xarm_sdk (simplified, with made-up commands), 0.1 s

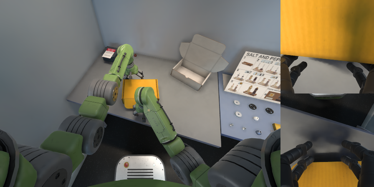R 411 -21 31, 14 0 -99, 0 100 0, 60, tips 18 -38 146, 18 38 147, -18 38 146, -18 -38 147. L 663 39 39, 0 -18 -98, 1 98 -18, 90, tips 19 53 146, 18 -53 147, -18 -53 147, -18 53 147. Base. Head 0 57. Camera 104 0 722, 54 0 -84, 0 -100 0
right.set_servo_cartesian([410.8, -20.5, 31.5, -180.0, 7.9, -179.8])
right.set_gripper_position(404)
right.move_thumb(18.2, -38.1, 146.5)
right.move_index(18.4, 37.7, 146.8)
right.move_middle(-18.4, 38.0, 146.2)
right.move_ring(-18.4, -38.2, 147.2)
left.set_servo_cartesian([663.1, 38.9, 39.4, -169.6, 0.1, 179.7])
left.set_gripper_position(608)
left.move_thumb(18.6, 53.2, 145.8)
left.move_index(18.4, -53.0, 146.6)
left.move_middle(-18.4, -53.1, 146.9)
left.move_ring(-18.4, 52.5, 146.9)
base.move(0.0, 0.0, 0.0)
head.move(-0.1, 57.0)

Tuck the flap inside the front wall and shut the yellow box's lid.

right.set_servo_cartesian([420.8, -20.6, 36.9, -180.0, 8.0, -179.9])
right.set_gripper_position(407)
right.move_thumb(18.2, -38.5, 146.1)
right.move_index(18.4, 38.4, 146.3)
right.move_middle(-18.4, 38.8, 146.1)
right.move_ring(-18.4, -38.2, 146.2)
left.set_servo_cartesian([664.5, 38.8, 34.4, -169.7, 0.1, 179.8])
left.set_gripper_position(597)
left.move_thumb(18.4, 52.1, 146.6)
left.move_index(18.4, -52.3, 146.5)
left.move_middle(-18.4, -53.4, 146.9)
left.move_ring(-18.4, 52.5, 146.8)
